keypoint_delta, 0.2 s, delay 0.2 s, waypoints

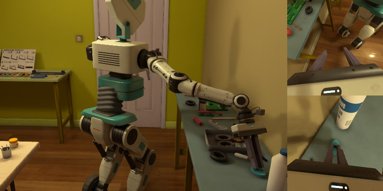R 450 577 938, 15 83 -54, -96 0 -26, 15. L 4 513 2089, 20 82 -54, -94 0 -33, 72. Base. Camera 608, 0 30 95, 100 -1 0

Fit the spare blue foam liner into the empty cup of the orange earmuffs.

R499430530498500499506500501 L500500500500499500500499501 B500500499
